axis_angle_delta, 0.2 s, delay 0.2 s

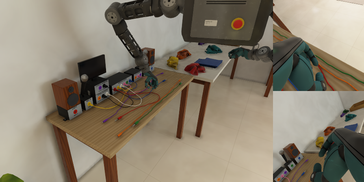R 345 -98 369, 8 89 -44, 99 -2 15, 9, tips 18 30 106, 18 64 108, 7 43 75, -10 40 66. L 153 376 125, -38 4 -92, -63 72 29, 9, tips 17 -30 107, 18 -64 108, 6 -43 74, -10 -40 66. Base. Camera -986 45 726, 83 32 -46, 36 -93 -1

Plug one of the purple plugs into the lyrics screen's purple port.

right gripper: 0.9; thumb: 0.0 0.0 0.0; index: -0.1 0.0 0.0; middle: 0.0 0.0 0.0; ring: 0.0 0.0 0.0
left position: -8.8 7.8 -2.9; rotation: 0.04 0.32 -0.95 21.0; gripper: 0.9; thumb: 0.1 0.1 0.1; index: -0.1 0.0 0.0; middle: 0.0 0.0 0.0; ring: 0.0 0.0 0.0
base: 0.0 0.0 0.0
